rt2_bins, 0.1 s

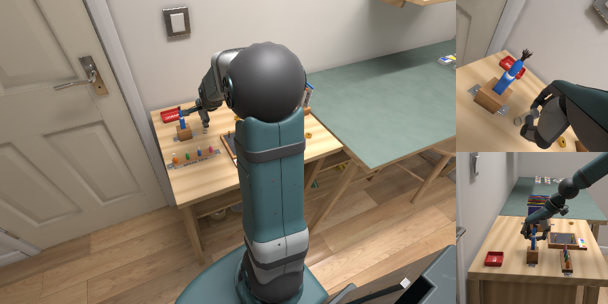R 594 -126 866, 0 0 -100, 97 -26 0, 6, tips 18 32 107, 18 61 108, 7 45 63. Camera 6 132 1424, 56 -35 -75, -53 -85 0

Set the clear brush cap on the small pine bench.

0 128 128 128 128 128 128 239 128 126 129 128 130 129 128 128 128
